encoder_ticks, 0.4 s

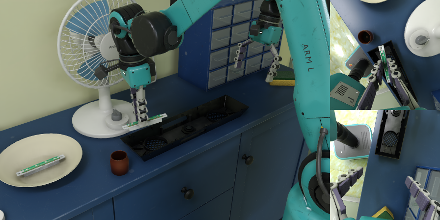R joints 37 15 138 14 94 -108, 380 -367 111, 8 23 -97, 95 -32 0, 116. L joints -14 28 130 4 91 72, 520 34 109, -4 -7 -100, 84 -54 0, 13. Torso joints 114. Camera 37 644 599, 48 -71 -52, -83 -56 0
2470,2218,3617,2203,3121,822,116,1887,2361,3525,2098,3088,2863,13,114

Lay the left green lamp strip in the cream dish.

2470,2217,3617,2203,3121,822,116,2028,2432,3480,2062,3081,2810,10,114
